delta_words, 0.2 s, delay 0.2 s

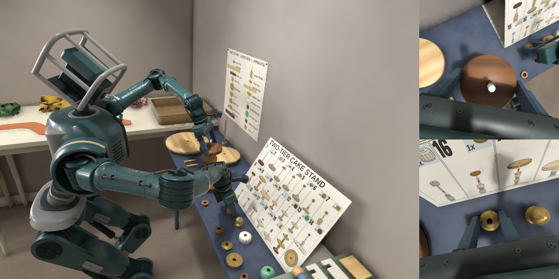R 116 717 818, 31 94 12, 34 1 -94, 37. L 29 551 1016, 38 91 -14, -34 0 -94, 99. Base. Camera 735, 2 45 89, 100 -4 0

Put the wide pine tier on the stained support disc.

R right 0 close 12 L down 1 tipaway 0 open 11 B500500500
